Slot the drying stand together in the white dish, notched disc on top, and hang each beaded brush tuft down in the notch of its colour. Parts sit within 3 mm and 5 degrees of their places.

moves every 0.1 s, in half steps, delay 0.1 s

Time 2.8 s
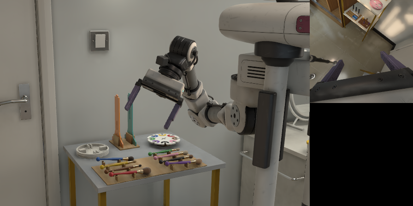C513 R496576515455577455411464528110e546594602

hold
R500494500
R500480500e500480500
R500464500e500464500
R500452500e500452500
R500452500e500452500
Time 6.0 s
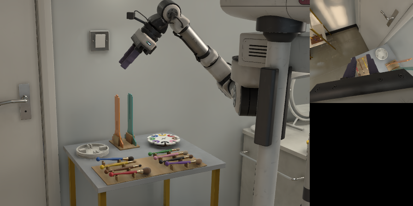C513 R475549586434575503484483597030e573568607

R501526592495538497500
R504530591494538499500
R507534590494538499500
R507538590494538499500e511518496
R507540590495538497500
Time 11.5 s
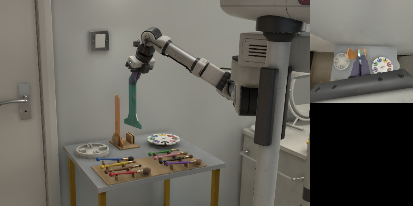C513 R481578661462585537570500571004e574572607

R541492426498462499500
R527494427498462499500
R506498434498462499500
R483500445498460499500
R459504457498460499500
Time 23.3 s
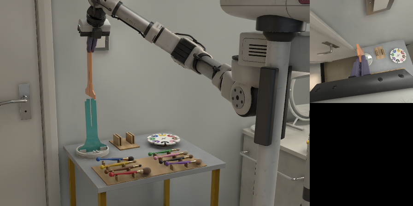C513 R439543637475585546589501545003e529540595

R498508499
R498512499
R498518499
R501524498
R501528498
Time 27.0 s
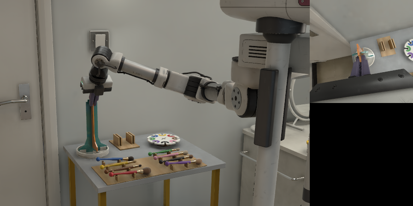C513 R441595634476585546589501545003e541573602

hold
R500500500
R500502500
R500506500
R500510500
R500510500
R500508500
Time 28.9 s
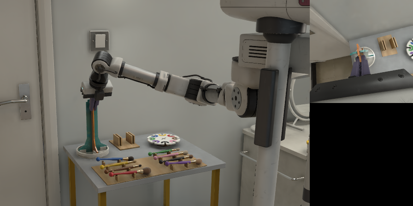C513 R441599634476585546589501545003e541575601

hold
hold
R501498498
R504488493
R510474485500498500540
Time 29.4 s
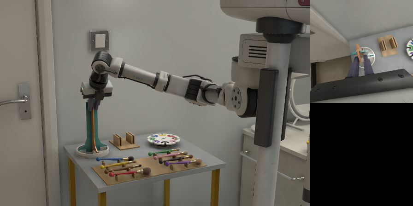C513 R441599633476585547589501545014e542575602

R526458475500494500540
R544452470498490499540
R572470475498484499540
R594498486498480499540
R606520499498480499531e608546507
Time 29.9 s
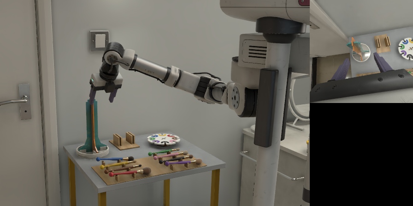C513 R455591628471585544584501554086e556575605

R604532507498482499500
R599540516498486499500
R595548525498490499500
R591552533498494499500
R588556539498496499500
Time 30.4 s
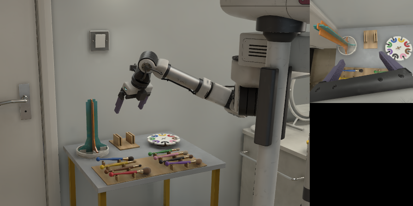C513 R481601633466585539577501564103e583588602

R586554542
R588552543
R589552542
R589552542499498497500
R589552542
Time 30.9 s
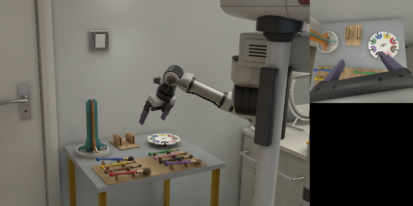C513 R504615644466586539576501565103e603597592

R588554539500496500500e555536451
R581554535500496500500
R573552534500494500500
R557550528498490499500
R544544524498486499500
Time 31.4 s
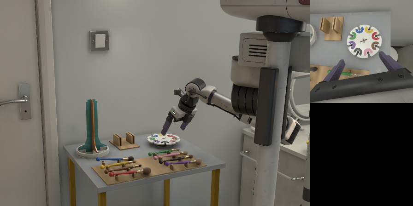C513 R524629653464586536572501569103e616605581

R523532516500482500500
R506520510500484500500
R498510504500490500500
hold
hold
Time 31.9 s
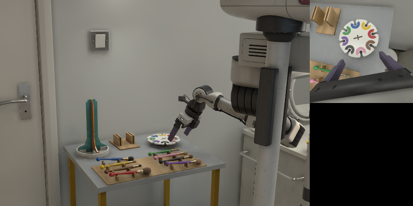C513 R527634656460586532564501576103e617605580

hold
R497506501
R494512504499500497500
R489522508
R488528512
R488532512
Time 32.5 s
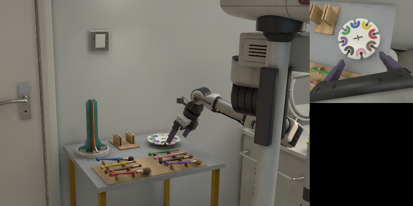C513 R525638657461587532565501576103e615606581

R488528510
R490520506
R494512504
hold
hold
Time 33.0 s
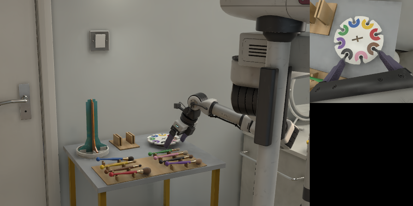C513 R523643659461587532565501576103e613607581

R500500500502500501460
R500500500502500501460
R500500500500500500460
hold
R500500500500500500460
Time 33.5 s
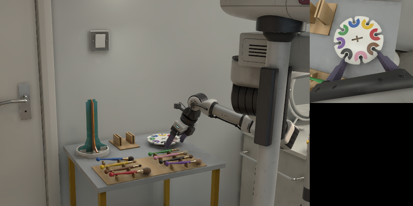C513 R523643659461586532565500576090e613608581

R500500500500500500490
R500500500500500500490
R500500500500500500490
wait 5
R498488499500502500500
R495470497500504500500
R480446490500504500500
R462430481500504500500
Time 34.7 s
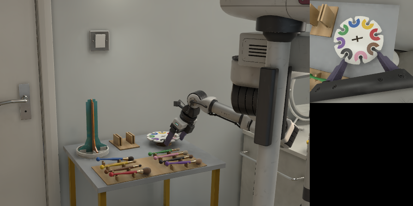C513 R522637658462586533566501575090e612605583

R445418475
R436416471
R433416469
R431416468500502500500
R431418468
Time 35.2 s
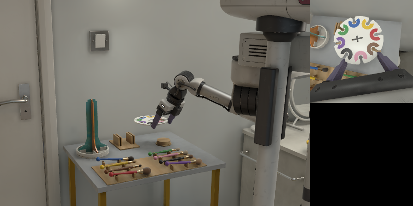C513 R505616650463587533567500574090e604595594

R431418468501502503500
R431420468501502503500
R431422468500502500500
R427426466500504500500
R424428465
